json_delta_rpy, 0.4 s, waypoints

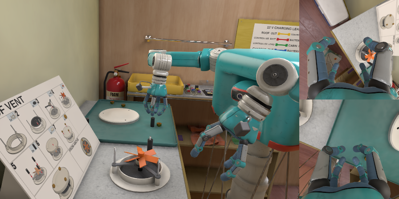R 398 -195 120, 9 2 -100, -59 -81 -7, 30, tips 0 -22 123, 22 0 123, 0 22 123, -22 0 123. L 436 293 190, 42 -19 -89, 91 5 42, 90, tips 0 52 124, 51 0 123, 0 -51 123, -51 0 123. Base. Camera 727 672 454, -32 -90 -29, -95 31 6

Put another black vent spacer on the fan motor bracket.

{"right": {"position": {"x": -46.5, "y": -109.9, "z": -23.9}, "rotation": {"roll": -1.3, "pitch": 4.9, "yaw": -12.1}, "thumb": {"thumb_x": 0.0, "thumb_y": 0.5, "thumb_z": 0.0}, "index": {"index_x": -0.1, "index_y": 0.0, "index_z": 0.0}, "middle": {"middle_x": 0.0, "middle_y": 0.1, "middle_z": 0.0}, "ring": {"ring_x": 0.0, "ring_y": 0.0, "ring_z": 0.6}}, "left": {"position": {"x": 0.0, "y": 0.1, "z": 0.0}, "thumb": {"thumb_x": 0.0, "thumb_y": 0.2, "thumb_z": 0.0}, "index": {"index_x": 0.3, "index_y": 0.0, "index_z": 0.0}, "middle": {"middle_x": 0.0, "middle_y": -0.4, "middle_z": 0.0}, "ring": {"ring_x": -0.3, "ring_y": 0.0, "ring_z": 0.0}}, "base": {"forward": -0.1, "left": 0.0, "turn_left": 0.0}}
